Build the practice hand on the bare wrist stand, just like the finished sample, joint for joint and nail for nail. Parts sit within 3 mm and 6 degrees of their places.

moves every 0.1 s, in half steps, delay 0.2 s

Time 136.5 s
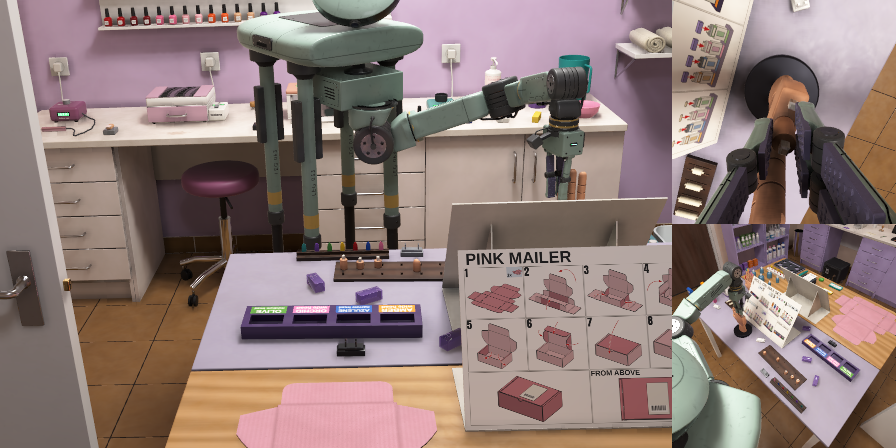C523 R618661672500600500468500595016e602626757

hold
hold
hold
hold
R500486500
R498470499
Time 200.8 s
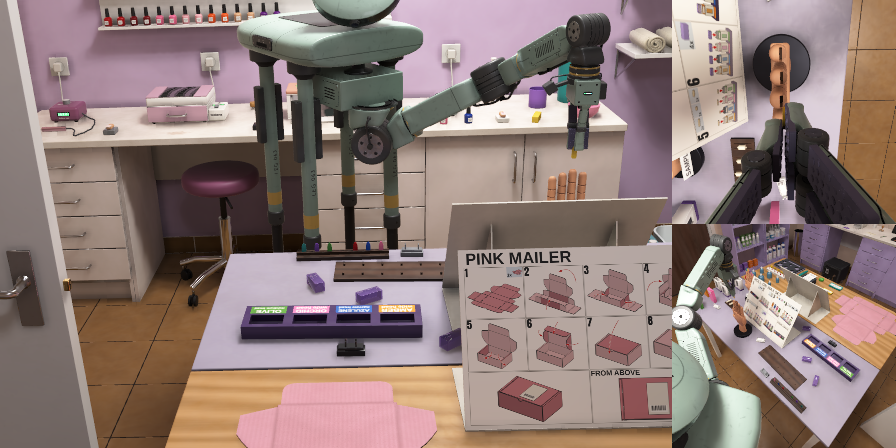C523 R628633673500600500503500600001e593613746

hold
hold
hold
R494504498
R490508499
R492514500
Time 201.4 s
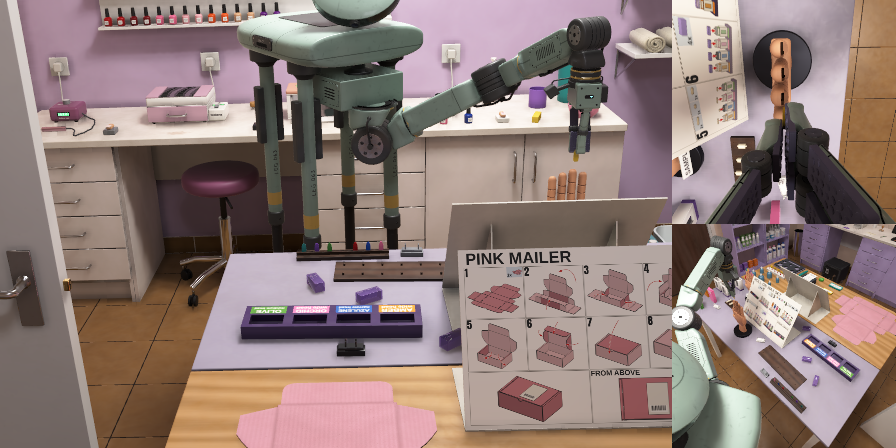C523 R629635673500600500503500600001e593613746

R498516501
R500516500
R500512500
R500508500
R501506498
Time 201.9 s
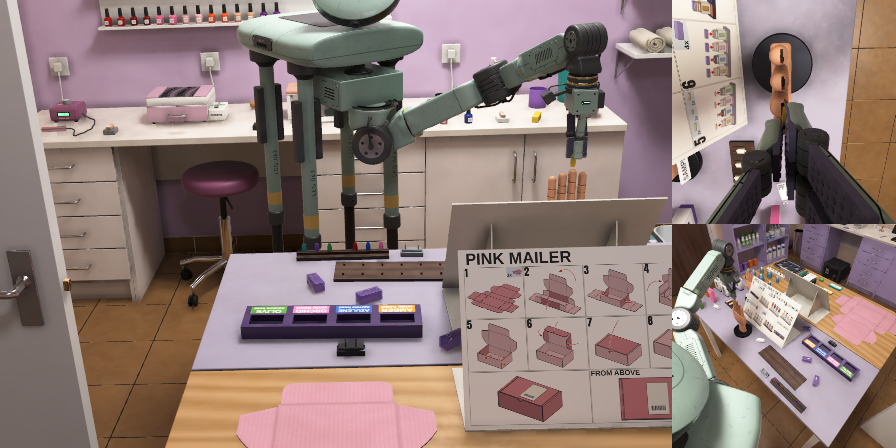C523 R627638673500600500503500600001e595615749

R499506496
R499506496
R501506498
R500506500
R500508500
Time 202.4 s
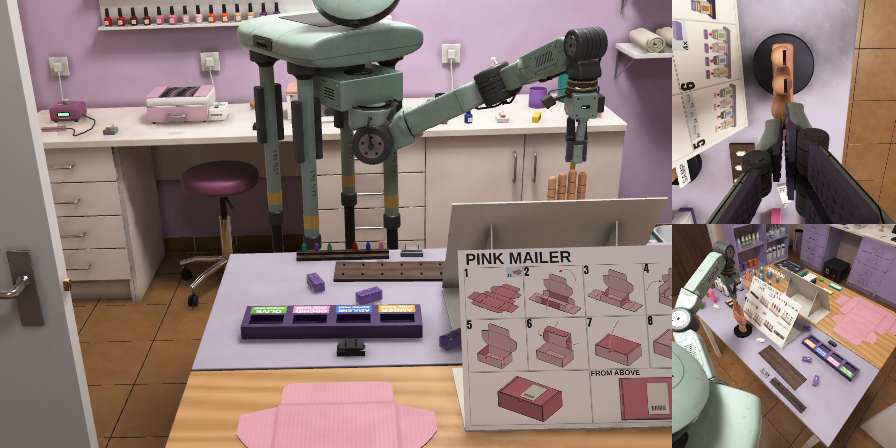C523 R627640673500600500503500600001e595616749

R500508500
R501508502
R501506502
hold
hold
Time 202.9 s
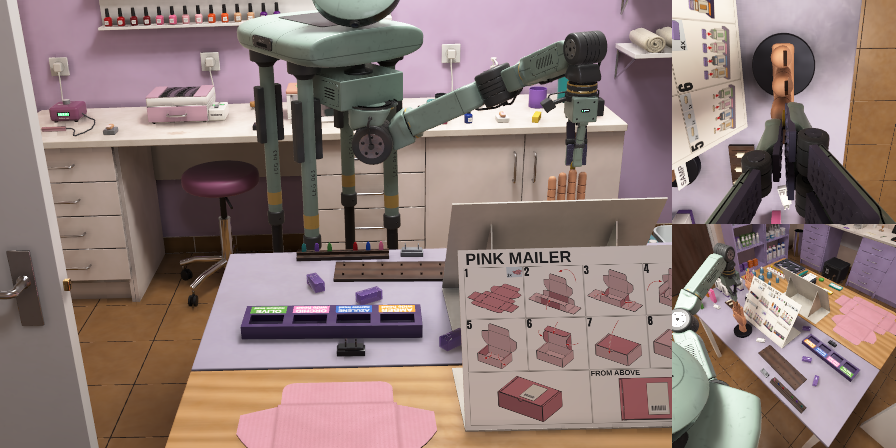C523 R627642673500600500503500600001e596617750

hold
R500498500500500500510
R500498500500500500508
hold
hold
hold
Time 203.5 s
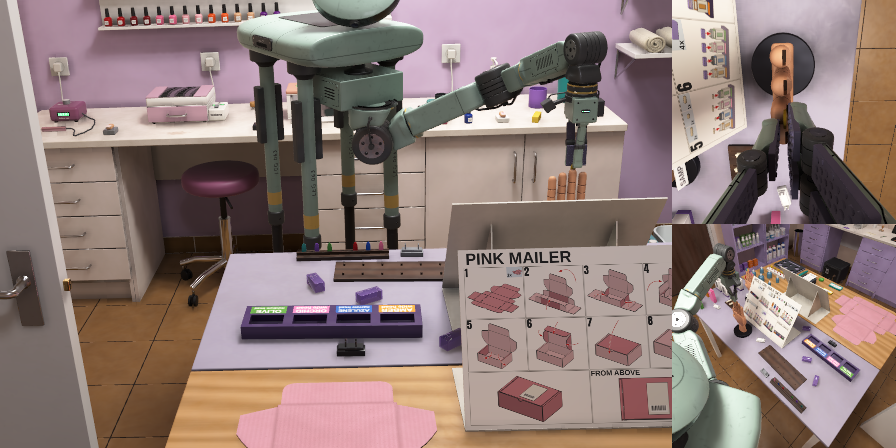C523 R627643673500600500503500600010e596617750

R500486500
R498472501
R485472502
R468482504
R446498509
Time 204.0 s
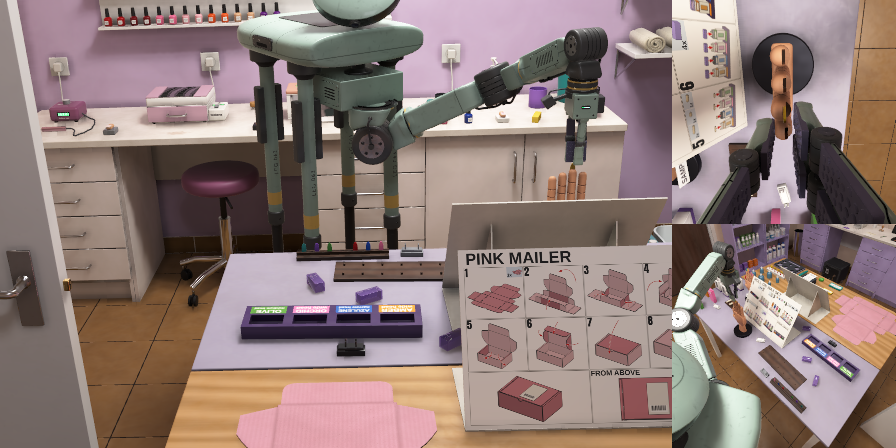C523 R627639673500600500503500600014e595615749

R426512514
R411522516
R400528517
R398528519
R400526517
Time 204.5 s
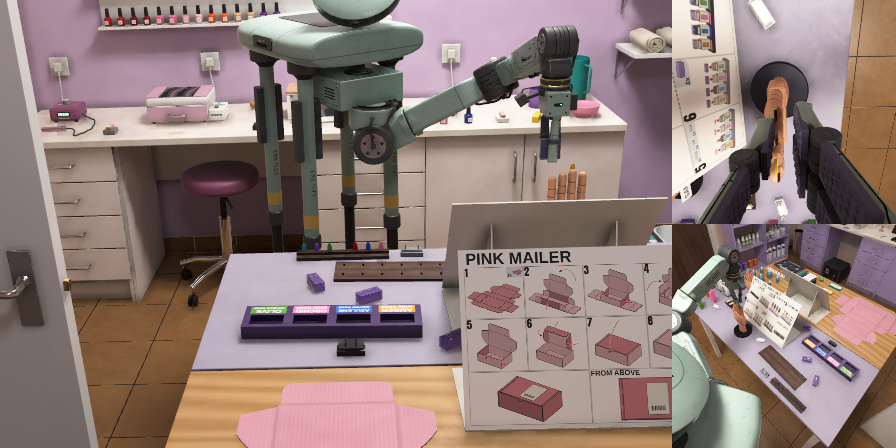C523 R611640676501600500503500600014e596614758

R396528516
R400528517
R398528517
R398528519e497490505
R400528517e497492497
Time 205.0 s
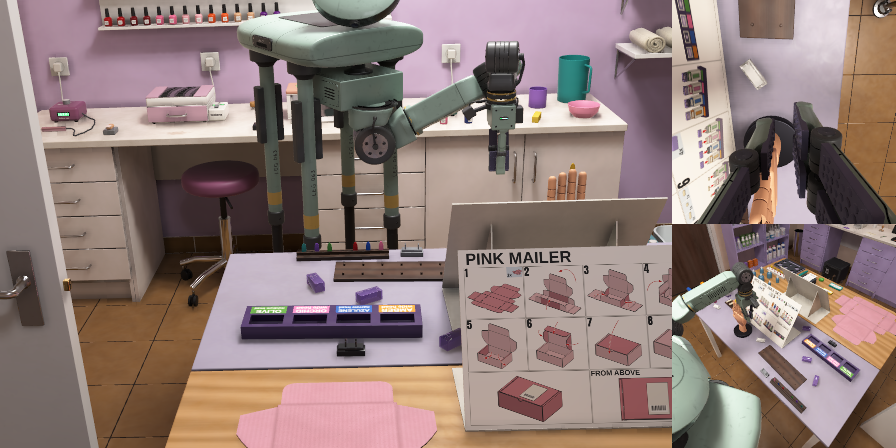C523 R583648680501600500503500600014e597614765

R400528517e508516479
R396528516e508520469
R399528515
R400526517e496506460
R398526517e499516448
